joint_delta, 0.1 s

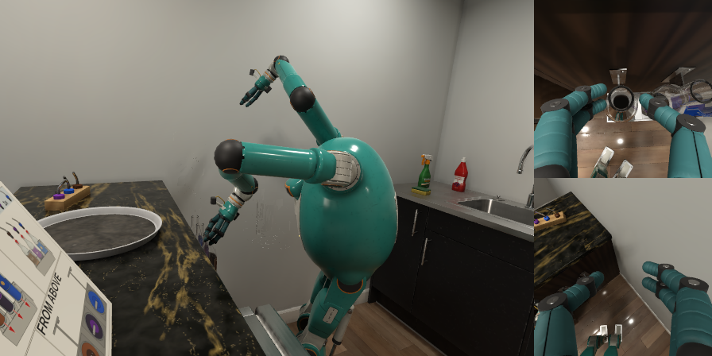R joints 158 -15 101 102 81 95 -144, 440 -240 1390, 68 0 -73, -1 -100 -1, 50, tips 0 -34 146, 12 33 147, -12 33 147. L joints 97 53 -104 127 -130 87 43, 443 202 907, 52 33 -79, 51 -86 -1, 42, tips 0 30 145, 12 -29 147, -12 -29 147. Torso joints 484. Base. Camera 63 1221 1373, 17 -96 -22, -98 -18 5

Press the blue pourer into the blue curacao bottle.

R500500500500500500500501t500500500i500500500m500500500 L526505526539541533517508t500505500i500495500m500495499 B500500500
